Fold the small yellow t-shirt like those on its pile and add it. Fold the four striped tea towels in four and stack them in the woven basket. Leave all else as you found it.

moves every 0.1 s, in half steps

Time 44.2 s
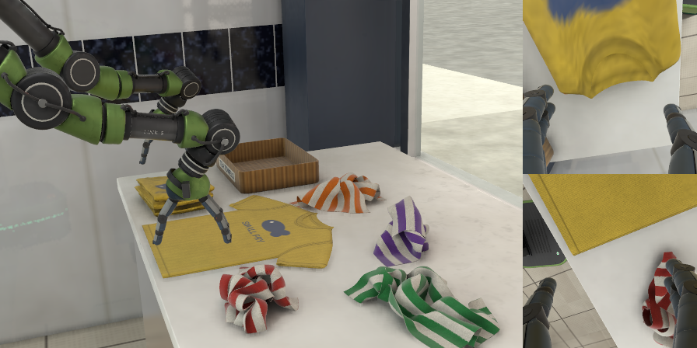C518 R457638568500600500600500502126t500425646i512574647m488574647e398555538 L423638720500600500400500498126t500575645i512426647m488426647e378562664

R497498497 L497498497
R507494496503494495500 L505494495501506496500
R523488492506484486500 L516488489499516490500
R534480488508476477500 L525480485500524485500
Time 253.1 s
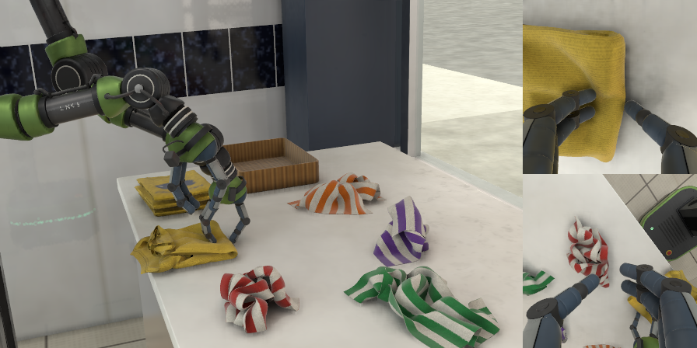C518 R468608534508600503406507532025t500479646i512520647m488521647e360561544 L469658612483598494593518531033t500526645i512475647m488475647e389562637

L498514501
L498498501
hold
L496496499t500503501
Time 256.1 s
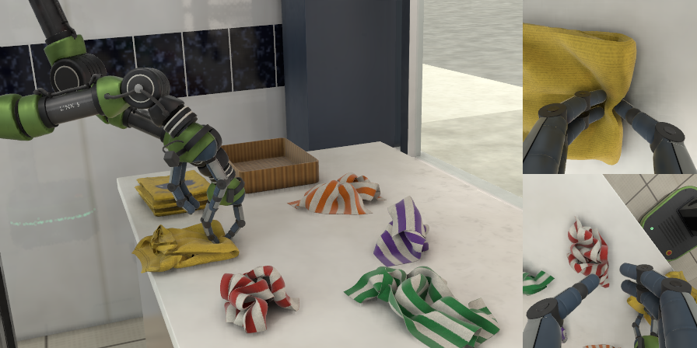C518 R468608534508600503406507532025t500479646i512520647m488521647e360561544 L468659612483598494593518531008t500513646i512488647m488487647e389562637

L491504498t500495500i500506500m500506500
Lt500494500i500506500m500506500
L492504500t500494499m500507499
Lt500493499i500507499m500507499
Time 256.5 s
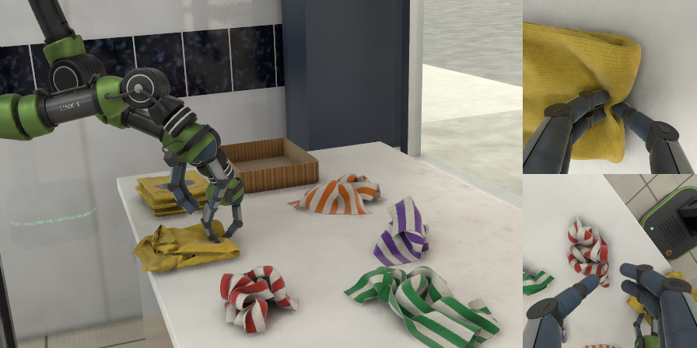C518 R468608534508600503406507532025t500479646i512520647m488521647e360561544 L468658612483598494593518531002t500510646i512491648m488491648e388562637

Lt500498499i500507499m500503499
Lt500495498i500505498m500505498
Lt500485493i500512495m500513495
Lt500477487i500518490m500519491
Lt500474485i500521489m500522489
hold
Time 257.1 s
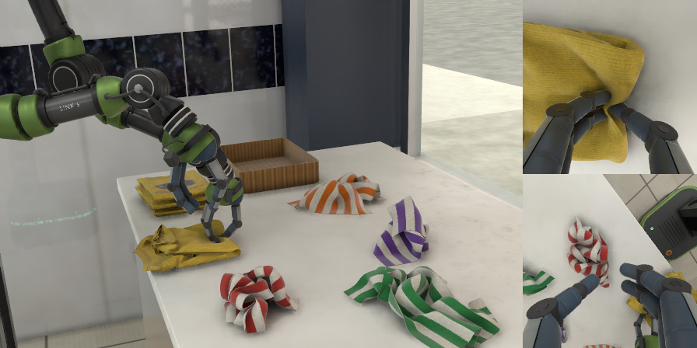C518 R468608534508600503406507532025t500479646i512520647m488521647e360561544 L467658612483598494593518531000t500507645i512493647m488493647e388562637

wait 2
L496482501501500498500
L492466500
L490450501503500495500m500520490
L490440501503500495500
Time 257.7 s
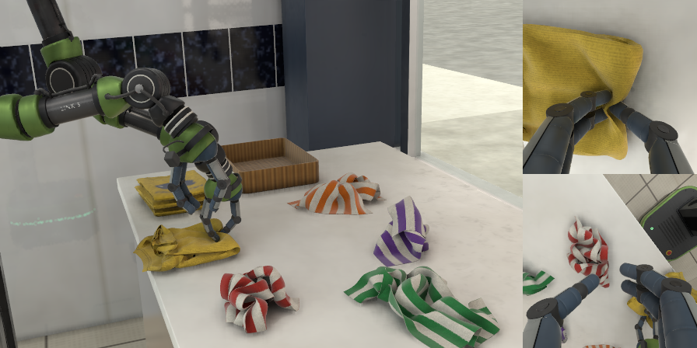C518 R468608534508600503406507532025t500479646i512520647m488521647e360561544 L467655612484599495594517531000t500507645i512494647m488493647e385563638

L485436500502500493500
L485436498502500493500
L480438495502500493500
L477440494503500495500
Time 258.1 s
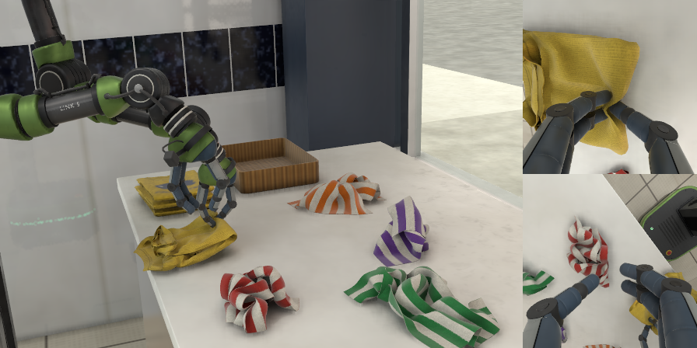C518 R468608534508600503406507532025t500479646i512520647m488521647e360561544 L465645611488599496594513531000t500507645i512494647m488493647e378565640

L475440493502500493500
L473440493502500493500
L473440493502500493500
L473440493502500493500
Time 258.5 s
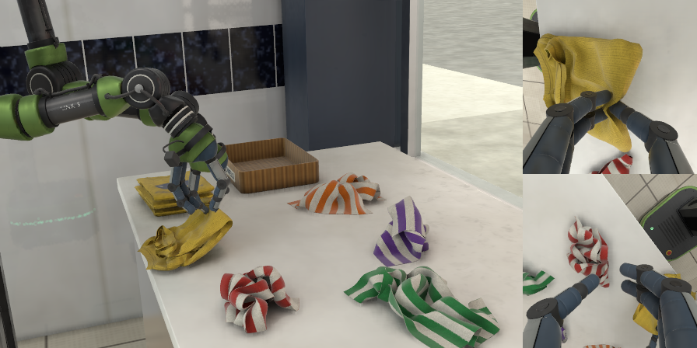C518 R468608534508600503406507532025t500479646i512520647m488521647e360561544 L462636610492600497595509531000t500507645i512494647m488493647e372566642

L473442493502500493500
L473444493
L479458493501500498500
L487476497501500498500
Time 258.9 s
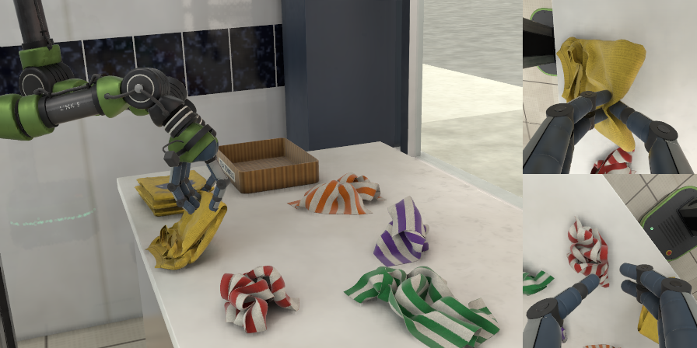C518 R468608534508600503406507532025t500479646i512520647m488521647e360561544 L458627609495600498595506532000t500507645i512494647m488493647e367567644

hold
hold
L498498501
hold
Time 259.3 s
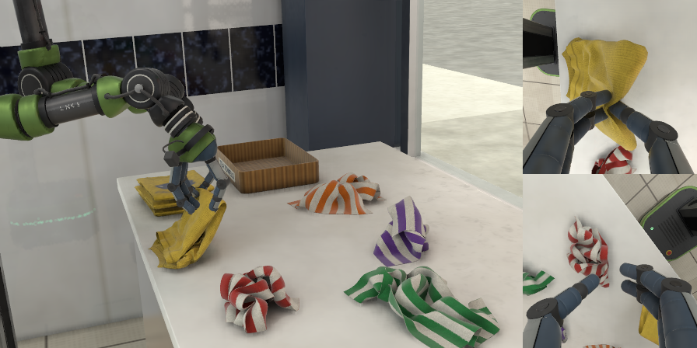C518 R468608534508600503406507532025t500479646i512520647m488521647e360561544 L457626609495600499595505531000t500507645i512494647m488493647e366567644

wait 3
L494470500499498498500
L488442501501496498500
L484418502501494496500
L480408504503492495500
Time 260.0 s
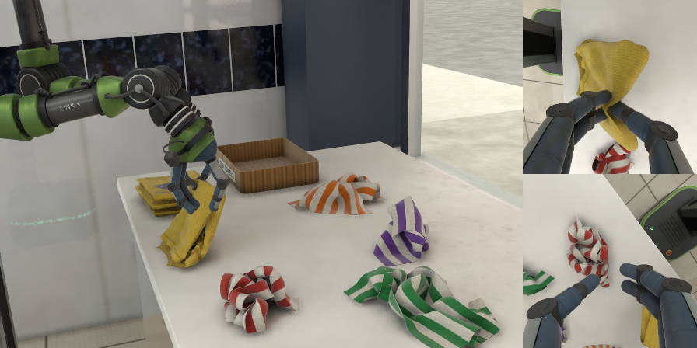C518 R468608534508600503406507532025t500479646i512520647m488521647e360561544 L456620609497600499594504533000t500507645i512494647m488493647e365567644

L480406504503492495500
L481406505501492496500
L481416522501486496500
L478428541501480498500
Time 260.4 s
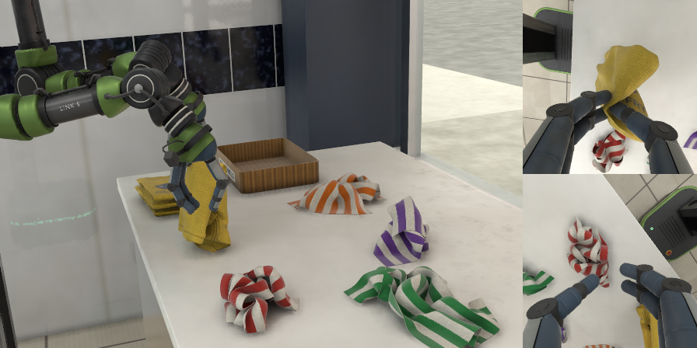C518 R468608534508600503406507532025t500479646i512520647m488521647e360561544 L454606610500600500593501538000t500507645i512494647m488493647e364567645

L478438562502472499500
L477446573500468500500
L479448579500466500500
L477450579500466500500
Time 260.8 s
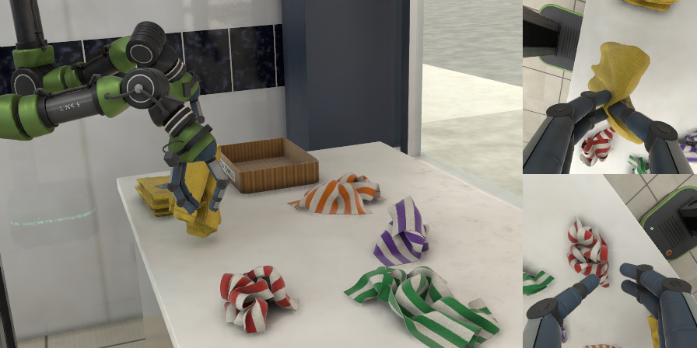C518 R468608534508600503406507532025t500479646i512520647m488521647e360561544 L451596620500600499586500552000t500507645i512494647m488493647e361567647

L477450579501466502500
L477452579502464501500
L475458582502466501500
L474466584502466499500
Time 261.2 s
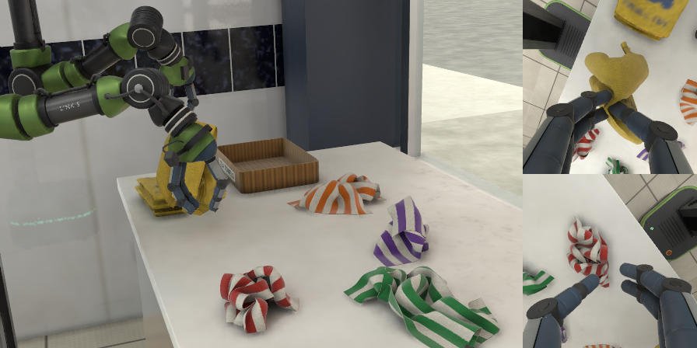C518 R468608534508600503406507532025t500479646i512520647m488521647e360561544 L447589633500600500574500567000t500507645i512494647m488493647e359567647

L473476587500466500500
L471484589500466500500
L469490590500468500500
L469492590502468501500
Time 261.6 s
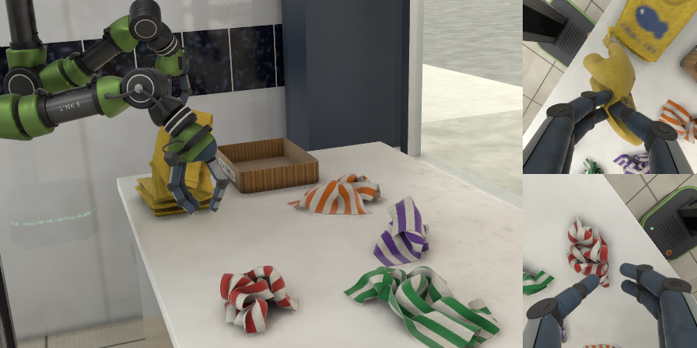C518 R468608534508600503406507532025t500479646i512520647m488521647e360561544 L443586647500600499561501579000t500507645i512494647m488493647e356567648

L469494590502468501500
L470494592502468501500
L470494592502468499500
L470492592502468499500
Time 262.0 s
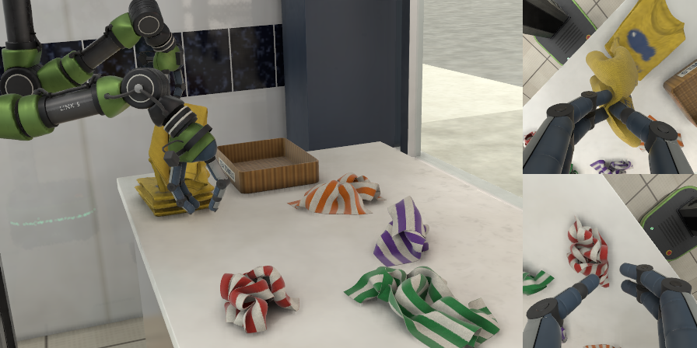C518 R468608534508600503406507532025t500479646i512520647m488521647e360561544 L439585661500600499547501588000t500507645i512494647m488493647e353567647

L469492590502468499500
L469494590502468499500
L467496590502468499500
L467498590502468499500
